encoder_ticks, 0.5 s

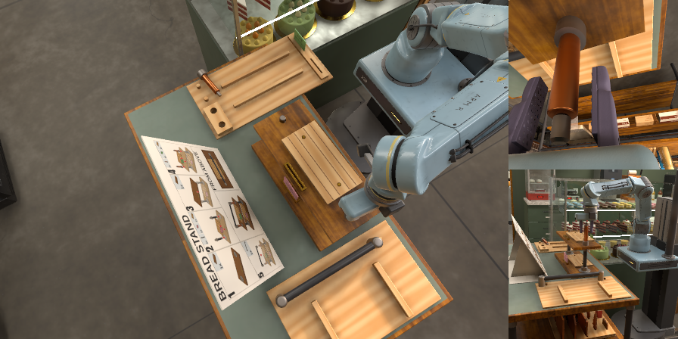R joints -63 45 -60 75 -105 -95 127, 551 334 246, 2 14 -99, -100 8 0, 42. Torso joints 524. Base. Camera 798 332 853, -11 -30 -95, -87 48 -5
1333,2562,1367,2898,857,966,3492,42,524,0,0,2048

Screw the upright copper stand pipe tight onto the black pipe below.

1299,2480,1359,3103,1037,1198,3352,42,523,0,0,2048
